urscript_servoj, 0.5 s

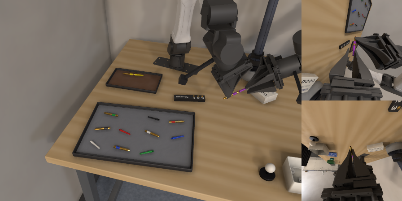R joints 36 11 95 65 58 -85, 318 -46 915, -20 51 -84, -84 -53 -12, 5. L joints 51 -24 150 -6 72 -100, 283 12 930, 29 -83 -48, 17 -45 88, 16. Camera 958 11 1398, -69 -33 -64, -43 90 0
servoj([0.6327, 0.1910, 1.6588, 1.1287, 1.0162, -1.4914]) # right
rq_move(236) # right
servoj([0.8853, -0.4198, 2.6209, -0.0990, 1.2646, -1.7389]) # left
rq_move(199) # left

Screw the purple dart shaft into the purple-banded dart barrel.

rq_move(253) # right
servoj([0.8853, -0.4198, 2.6209, -0.2728, 1.3248, -0.7151]) # left
rq_move(200) # left
